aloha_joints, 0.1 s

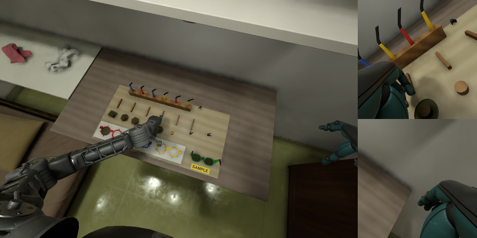R joints 72 98 -77 128 -113 54 -142, 449 -409 341, 0 0 -100, 100 0 0, 96, tips 15 -12 123, 21 106 124, 4 106 125, -13 107 122. L joints 1 44 -44 114 0 -59 59, 415 200 39, 0 1 -100, -100 0 0, 31, tips 16 -15 108, 16 -79 108, 6 -43 74, -10 -40 66. Torso joints 463. Base. Head 17 69. Camera 213 17 821, 35 11 -93, 30 -96 0
[0.026, 0.770, -0.770, 1.982, -0.001, -1.038, 1.027, 0.32, 0.016, -0.015, 0.108, 0.016, -0.079, 0.108, 0.006, -0.043, 0.074, -0.010, -0.040, 0.066, 1.265, 1.713, -1.346, 2.234, -1.968, 0.942, -2.475, 1.00, 0.015, -0.012, 0.123, 0.021, 0.106, 0.124, 0.004, 0.106, 0.125, -0.013, 0.107, 0.122, 0.463, 0.000, 0.000, 0.000, 0.301, 1.201]

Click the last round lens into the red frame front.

[0.016, 0.744, -0.778, 1.924, -0.031, -0.987, 1.038, 0.33, 0.016, -0.015, 0.108, 0.016, -0.079, 0.108, 0.006, -0.043, 0.074, -0.010, -0.040, 0.067, 1.265, 1.713, -1.346, 2.235, -1.969, 0.941, -2.474, 1.00, 0.015, -0.012, 0.123, 0.021, 0.106, 0.124, 0.004, 0.106, 0.125, -0.013, 0.107, 0.122, 0.463, 0.000, 0.000, 0.000, 0.301, 1.201]
